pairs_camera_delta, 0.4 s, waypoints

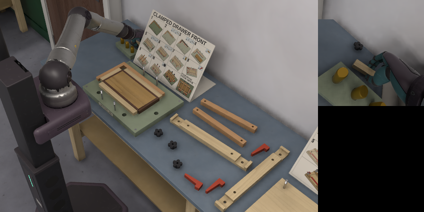R -104 -343 2344, 13 59 79, 64 -66 39, 20, tips 15 29 124, 24 65 125, 6 64 126, -10 40 63, -21 40 56. Base. Camera 1440, 0 -70 -71

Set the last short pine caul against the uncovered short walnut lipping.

position x=-6 y=-35 z=-26 rotation rx=+0.1 ry=+0.0 rz=+0.0 grip=-14 thumb thumb_x=+2 thumb_y=+17 thumb_z=-5 index index_x=-1 index_y=-7 index_z=-2 middle middle_x=-1 middle_y=-10 middle_z=-4 ring ring_x=+0 ring_y=+0 ring_z=-4 little little_x=+0 little_y=+0 little_z=-3 | base forward=+0 left=+0 turn_left=+0.0
